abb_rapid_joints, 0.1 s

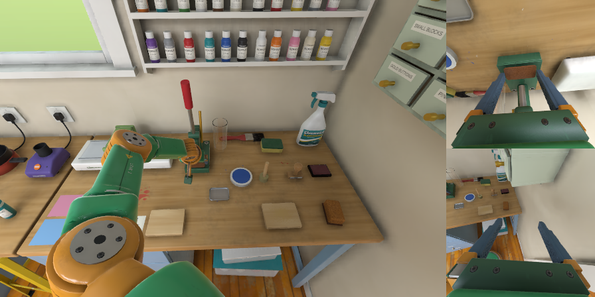R joints 87 104 -35 124 -62 80 7, 326 -259 437, 71 31 -64, 42 -91 3, 80. L joints 69 63 -111 62 -121 32 -106, 420 491 56, 38 39 -84, -70 71 2, 69. Torso joints 945. Camera 113 57 638, 52 49 -70, 68 -73 0
T_ROB_R: MoveAbsJ [86.9,103.6,-35.0,124.4,-62.5,80.2,6.7], vmax, fine, tool0;
T_ROB_R: g_MoveTo 80.0;
T_ROB_L: MoveAbsJ [68.6,63.4,-110.7,61.7,-121.4,32.2,-106.3], vmax, fine, tool0;
T_ROB_L: g_MoveTo 69.2;
Set_torso [945.2];

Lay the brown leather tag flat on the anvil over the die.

T_ROB_R: MoveAbsJ [87.0,103.9,-35.0,124.4,-62.2,80.3,6.7], vmax, fine, tool0;
T_ROB_L: MoveAbsJ [66.5,59.2,-110.5,53.1,-115.1,29.1,-112.3], vmax, fine, tool0;
T_ROB_L: g_MoveTo 64.4;
